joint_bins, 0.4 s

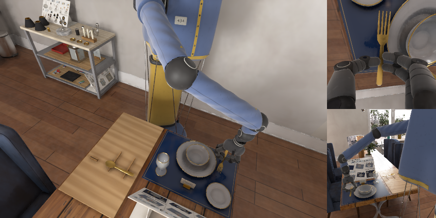R joints 81 -3 -117 75 -67 1 -60, 703 173 836, -7 -6 -100, -64 -76 9, 3, tips 0 -14 159, 15 11 161, -15 12 160. Torso joints 889. Camera 1159 -369 1758, -68 20 -70, 18 98 10

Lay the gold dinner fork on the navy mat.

121 115 120 103 134 134 102 0 128 128 128 128 128 128 128 128 128 128
